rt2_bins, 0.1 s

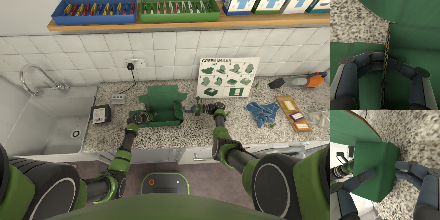R 576 -125 75, 29 77 -56, 28 -63 -72, 40, tips 0 -29 129, 12 28 131, -12 29 131. L 583 114 10, 64 5 -77, 6 -100 -1, 0, tips 0 7 127, 12 -8 129, -12 -9 128. Base. Head 0 60. Camera 96 -1 895, 50 0 -86, 0 -100 0

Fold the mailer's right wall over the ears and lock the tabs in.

0 126 134 127 127 128 132 172 128 128 128 128 128 128 128 128 128 128 128 128 128 128 128 254 128 128 128 128 128 128 128 128 128 128 128 128 128 128
